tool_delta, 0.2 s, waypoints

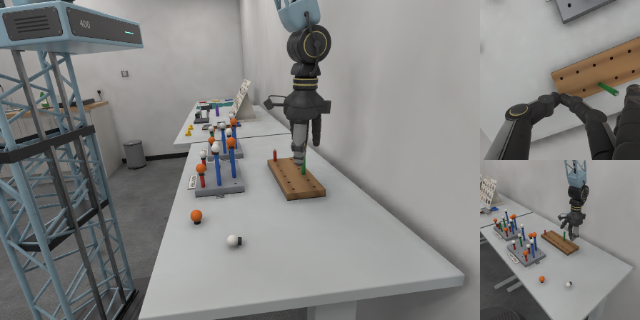R 144 242 705, -7 100 3, 34 0 94, 0, tips 0 -10 175, 30 120 161, 0 7 177, -30 120 161. Camera 364, -3 32 95, 100 8 0

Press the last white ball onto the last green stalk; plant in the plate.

R505488503500498498500t500501497i500499501m500492494r500499501
